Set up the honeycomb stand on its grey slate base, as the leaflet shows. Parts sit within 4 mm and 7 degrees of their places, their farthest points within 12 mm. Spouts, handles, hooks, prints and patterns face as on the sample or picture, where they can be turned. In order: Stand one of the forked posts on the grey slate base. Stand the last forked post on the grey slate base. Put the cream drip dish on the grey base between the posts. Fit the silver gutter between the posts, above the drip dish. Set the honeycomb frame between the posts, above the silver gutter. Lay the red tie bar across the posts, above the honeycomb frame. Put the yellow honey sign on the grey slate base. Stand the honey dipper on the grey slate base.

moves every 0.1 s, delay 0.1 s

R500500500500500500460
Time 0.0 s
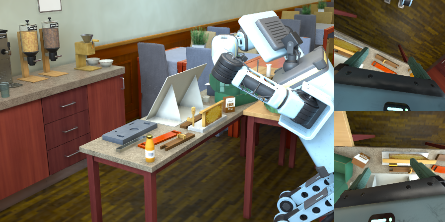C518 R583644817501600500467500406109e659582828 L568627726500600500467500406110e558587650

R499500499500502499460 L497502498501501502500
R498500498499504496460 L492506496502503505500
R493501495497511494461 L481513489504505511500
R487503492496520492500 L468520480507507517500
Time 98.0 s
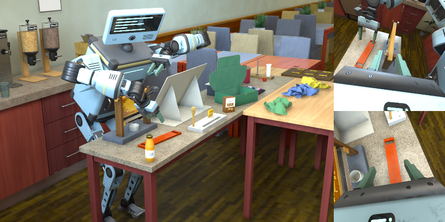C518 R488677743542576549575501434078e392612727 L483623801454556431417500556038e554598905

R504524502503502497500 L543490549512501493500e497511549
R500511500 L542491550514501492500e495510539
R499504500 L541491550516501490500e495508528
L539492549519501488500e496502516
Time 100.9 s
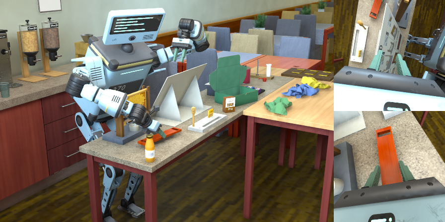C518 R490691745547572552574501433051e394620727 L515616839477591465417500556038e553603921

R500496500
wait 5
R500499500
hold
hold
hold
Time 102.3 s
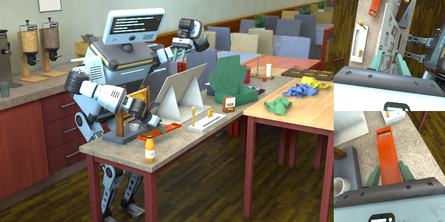C518 R490681745546572552575501433051e393616727 L515616838477591465417500556038e553603921

R494445498499497501500e490477503
R490443498498496502500e488477504
R483447501497493502500e486477505
R476453506497491502500
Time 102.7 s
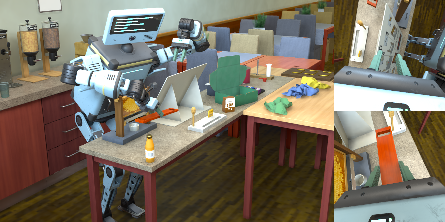C518 R485660744541574553579500438051e387606729 L515617838476591465417500556038e553603921

R473455516499493501500
R472456525501496500500
R475456526502498499500
R479459523503499498500
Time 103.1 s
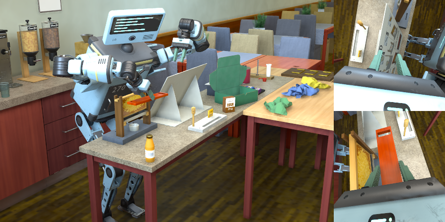C518 R473638754538574556583500444051e376599732 L515616839476591465417500556038e553603921

R485470515504499498500
R490481508503499498500
R496491503502500499500
hold
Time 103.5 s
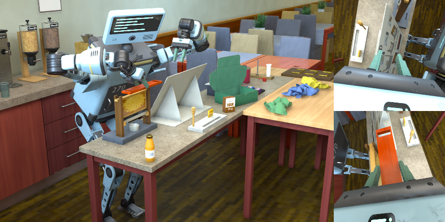C518 R469631758539571559583501444051e371597733 L515616838477591465417500556038e553603921

R500500500
hold
R499500500
R494499504
R488498508
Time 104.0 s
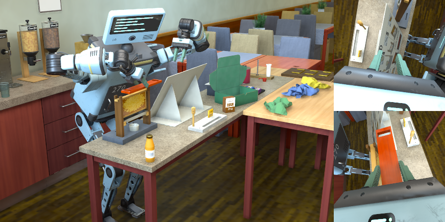C518 R468631758539571559583501444051e370598733 L515617838477591465417500556038e553603921

R478498515
R471499519
R473504517e475514504
R482510512
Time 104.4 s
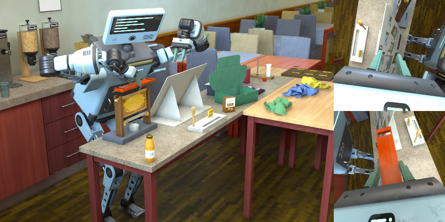C518 R457632766539571558583500444051e359601735 L515616839477591465417500556038e553603921

R491513506 L501500500
R497513502
hold
R500502500
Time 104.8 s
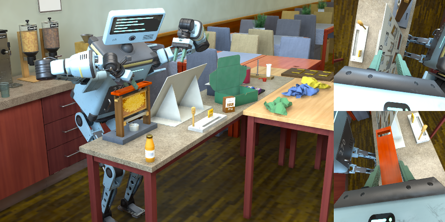C518 R455636767539571559583501444051e357604735 L515616839477591465417500556038e553603921

hold
hold
R500500500499500500500
R501500500498500501500
R501500501498500501500
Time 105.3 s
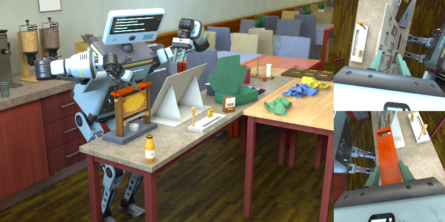C518 R456636767538572557583500444051e357604735 L515616839477591465417500556038e553603921

R501502500498500501500
R500504500
R500504500
R499504499
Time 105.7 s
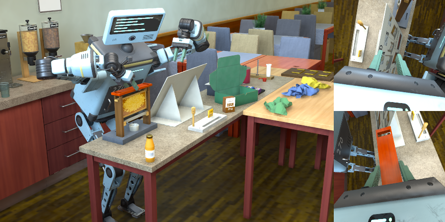C518 R456637767539572557583500444051e358604735 L515616839477591465417500556038e553603921

hold
R499503498499500501500
R499504498499500500500
R499505499500500500500
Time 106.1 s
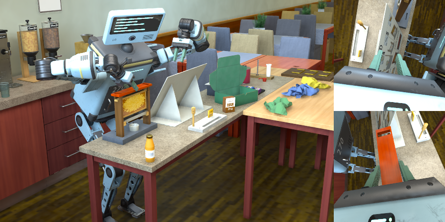C518 R455638767540571559583500444051e357605735 L515616839477591465417500556038e553603921

hold
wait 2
R500506500
R500508500
R500511500
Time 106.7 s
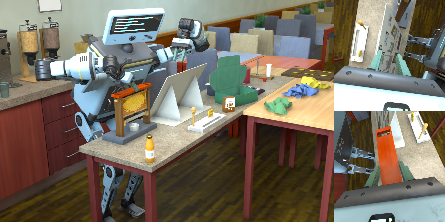C518 R455640767539571558583501444051e357605735 L515616839477591465417500556038e553603921

R501508500
R500507500499500500500
R500507500
R500508500
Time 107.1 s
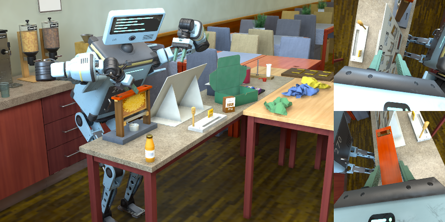C518 R455642767540571558583500444051e357606735 L515616839477591465417500556038e553603921

R501510500
R501511501
R501513501
R501516501
R501518501
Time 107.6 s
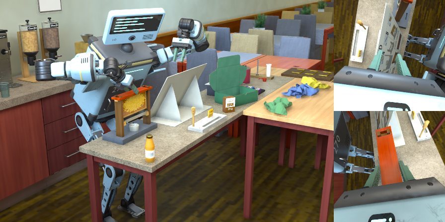C518 R456642767539571558583500444051e357606735 L515616839477591465417500556038e553603921

R501521500
R500501498
hold
R501501500
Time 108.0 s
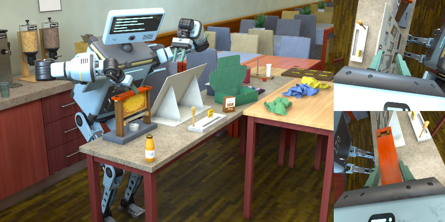C518 R456642767539571559583500444051e357606735 L515617839477591465417500556038e553603921

hold
hold
hold
R500501501498500501519
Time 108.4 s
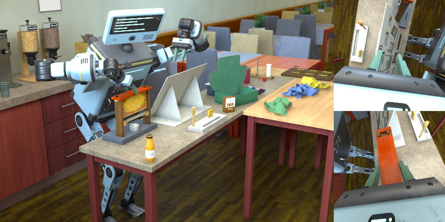C518 R456642767539571559583500444051e357606735 L515616839477591465417500556038e553603921

hold
hold
hold
R500498499
